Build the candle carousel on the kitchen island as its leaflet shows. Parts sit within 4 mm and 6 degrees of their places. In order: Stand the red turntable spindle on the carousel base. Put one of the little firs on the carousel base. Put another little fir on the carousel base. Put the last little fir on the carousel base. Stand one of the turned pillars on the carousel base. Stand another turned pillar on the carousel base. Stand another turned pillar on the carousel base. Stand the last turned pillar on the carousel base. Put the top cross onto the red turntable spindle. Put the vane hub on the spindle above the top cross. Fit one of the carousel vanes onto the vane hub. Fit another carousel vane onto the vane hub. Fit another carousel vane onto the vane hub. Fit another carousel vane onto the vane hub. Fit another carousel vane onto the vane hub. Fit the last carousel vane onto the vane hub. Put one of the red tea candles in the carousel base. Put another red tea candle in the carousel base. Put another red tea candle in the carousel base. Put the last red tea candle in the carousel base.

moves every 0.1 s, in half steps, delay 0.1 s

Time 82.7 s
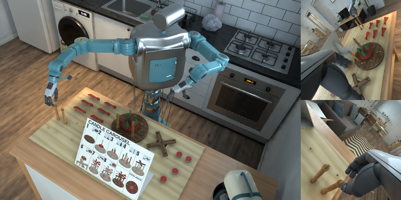C545 R372797532501600500462500408024t515528624i523566625m506566625e404752622 L559771528500600500593500536096t515512623i521394624m504394625e628741586

R501518503501502503500
R503534504
R501548503
R502552501e503512504
R500550500e502516496
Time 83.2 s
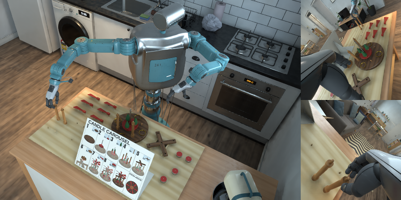C545 R373807532500600500461500408024t515528624i523566625m506566625e404753623 L559771528500600500593500536096t515512623i521394624m504394625e627741586

R500542500
R500534500
R500526500
R501514498
hold
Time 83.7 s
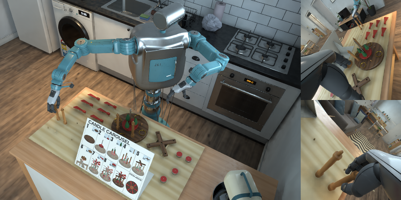C545 R373814532500600500461500408024t515528624i523566625m506566625e404755622 L559771528500600500593500536096t515512623i521394624m504394625e627740586

hold
hold
Rt500505500i500495500m500496500
hold
Rt500505500i500495500m500496500
Rt500504500i500495500m500495500
